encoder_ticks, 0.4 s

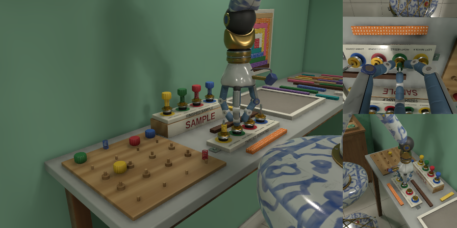R joints -3 25 -14 123 10 33 -89, 433 -62 56, -1 -1 -100, 32 95 -1, 23, tips 0 -20 147, 17 9 147, -17 10 147. Torso joints 529. Base. Camera -80 468 314, 80 -51 -32, -54 -84 -4
2014,2336,1888,3443,2163,2428,1032,23,0,-20,147,17,9,147,-17,10,147,529,0,0,2048

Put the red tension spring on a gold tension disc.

2000,2301,1877,3439,2147,2466,1055,24,0,-20,147,18,10,147,-18,10,147,529,0,0,2048
